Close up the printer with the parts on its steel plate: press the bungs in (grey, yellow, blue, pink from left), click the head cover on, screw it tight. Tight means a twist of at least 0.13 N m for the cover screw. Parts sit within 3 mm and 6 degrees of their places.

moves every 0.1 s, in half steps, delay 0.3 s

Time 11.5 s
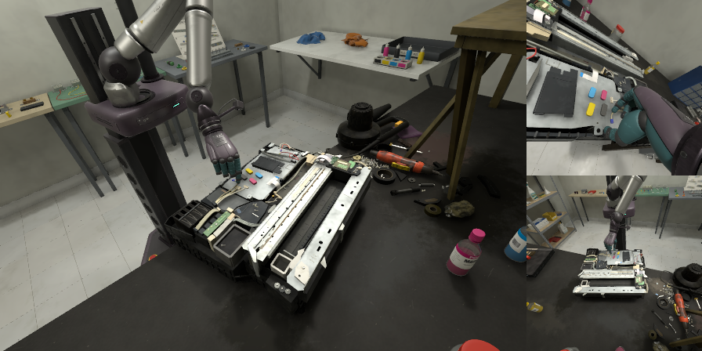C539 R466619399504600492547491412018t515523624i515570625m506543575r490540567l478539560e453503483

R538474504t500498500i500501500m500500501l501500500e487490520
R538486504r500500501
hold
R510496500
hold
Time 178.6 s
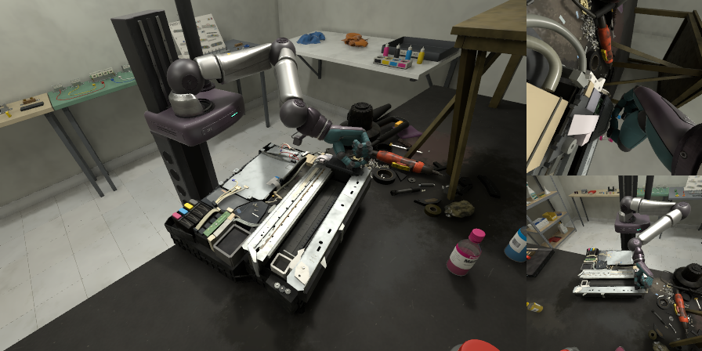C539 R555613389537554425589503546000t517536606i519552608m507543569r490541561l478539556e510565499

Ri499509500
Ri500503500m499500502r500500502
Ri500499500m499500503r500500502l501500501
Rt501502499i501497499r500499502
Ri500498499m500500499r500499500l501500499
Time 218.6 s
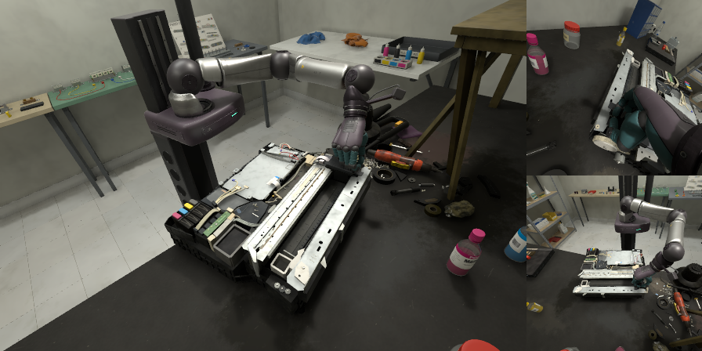C539 R553616391518597483441497419000t518536605i519554607m506544571r490540563l479540557e510574498

hold
R498494500
R500488500
R500480498
R501472496i500499500
R503468494t500501500
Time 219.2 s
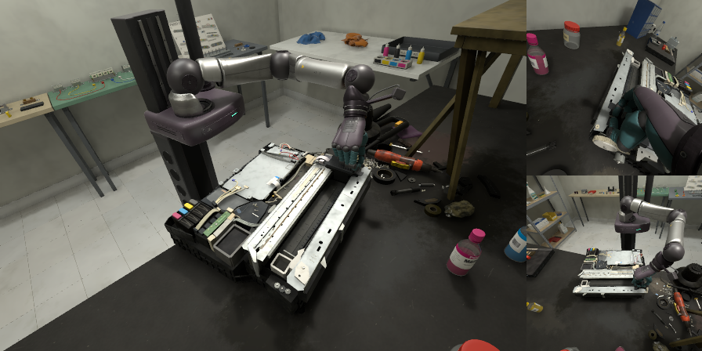C539 R553616391518597483441497419000t518537605i519554607m507544569r490541562l479540556e510574498

R505466495t499504501i500498501m500500505r500499504l500499504e506492489
R505474497e503492494
Rt499504501e503498494
Rt500502500i500499500
Rt501502498i501497498m500500499r500500499l501501499
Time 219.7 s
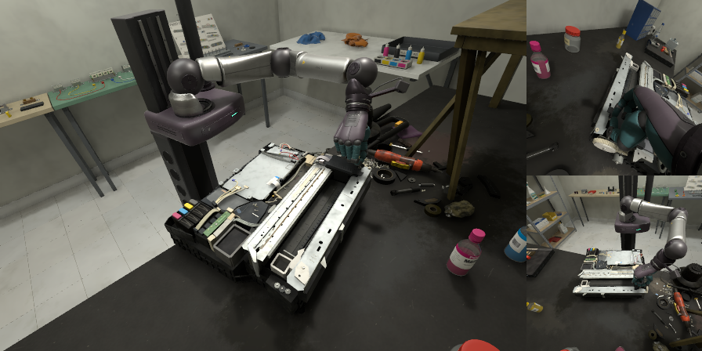C539 R554611390518597483441497419000t518539606i519552608m507543572r490540564l479539558e511572497

Rt501502498m500500497r500500498l501501498
Rr500500497l501500497
Rm500500497l500500498
Rr500501498l500500498
Rm500500498
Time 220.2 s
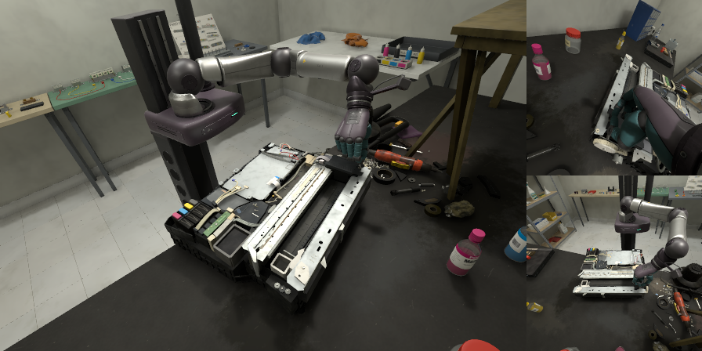C539 R554609390518597483441497419000t518540606i520551608m507544572r490540564l479539558e511572497

Rr500501499
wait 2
R489500504t500501499i500498499
R480502509t500498500i500502500m500500502r500500501l500500501
R474504514t500494500i499508500m500500504r500500502l500500502
R471504516t500493500i498510500m500500502l500499503
R478502513m500500503r500500502l500500502
Rr500500502l500500502
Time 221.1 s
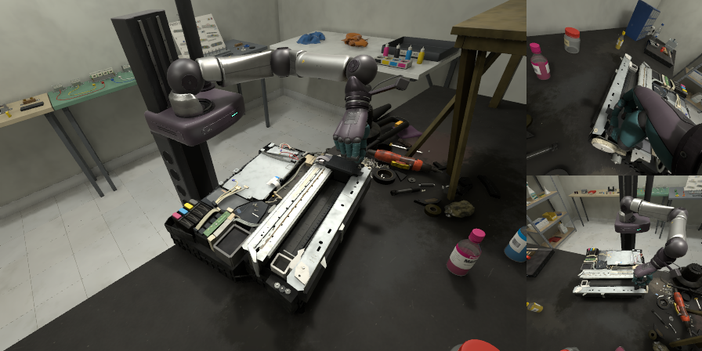C539 R552610391518597483441497419000t518538606i519554608m507543571r490541563l479539557e510572498

Ri500501500
Rr500499501
Rr500499501
hold
hold
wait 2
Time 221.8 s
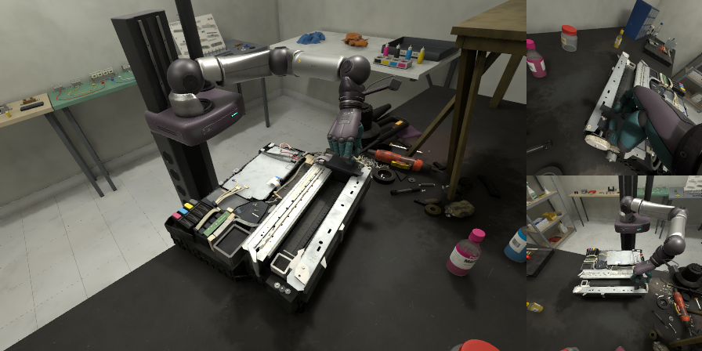C539 R550610393518597483441497419005t518533606i518562608m507543574r490540566l478539560e509572501

hold
R500500500500516500500
R502502502500530500500
R506502503500544500500e516514462
R506502503500550500500
R506502503500552500500
R506502503500554500500
R508504503500554500500
R508502503500554500500
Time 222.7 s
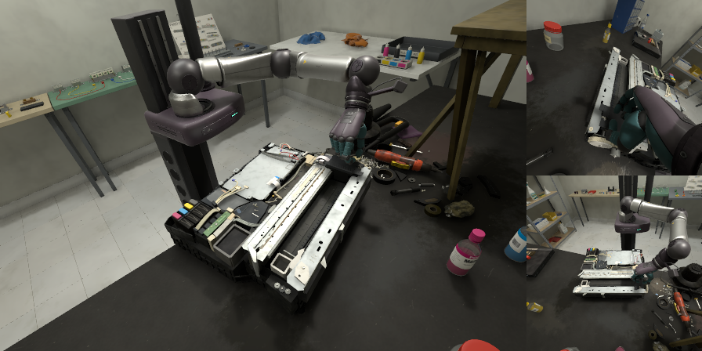C539 R551611393514597480427497432005t518533606i518562608m507543574r490540566l478539560e511573496

R506502503500550500500
R504502503500542500500
R502500502500530500500
Re506502475
hold
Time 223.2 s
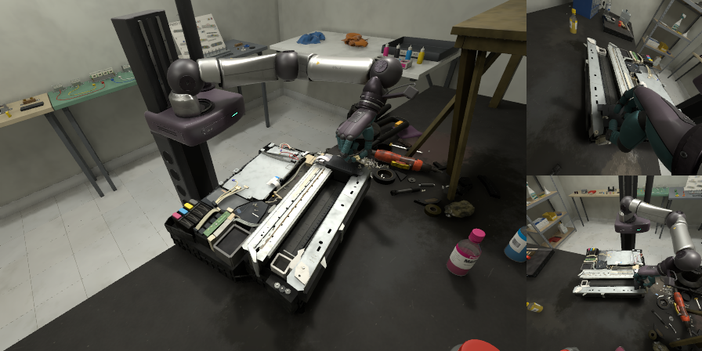C539 R552612394506597476407496464005t518533606i518562608m507543574r490540566l478539560e515571483

hold
hold
hold
hold
hold
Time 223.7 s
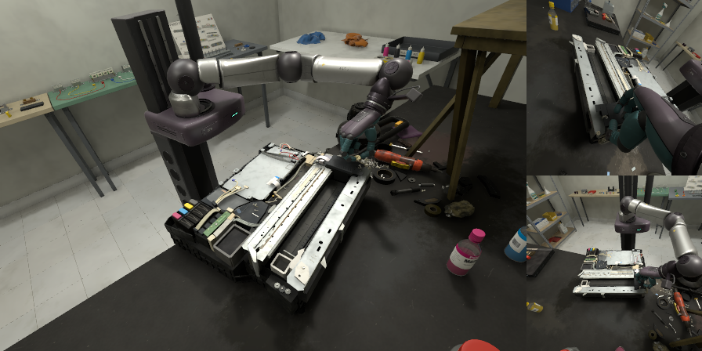C539 R553612394503597475404496474005t518533606i518562608m507543574r490540566l478539560e516571480

R496500499
hold
R498502500
R498500500
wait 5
R497502493500496500500
R498506488500494500500
R498510484500492500500
R498514484500492500500
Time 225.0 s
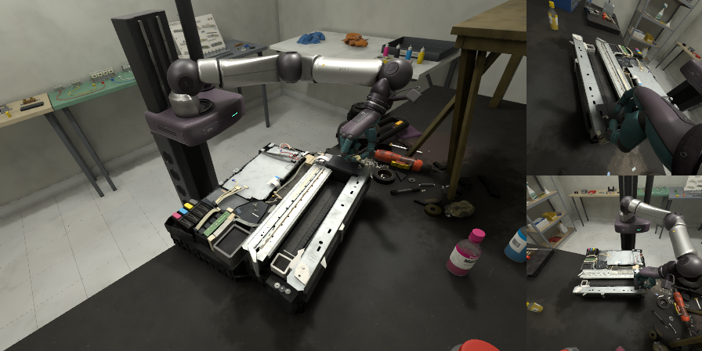C539 R553612394503597475404496473005t518533606i518562608m507543574r490540566l478539560e516572480

R500514488
R499514494
R498510498
hold
hold
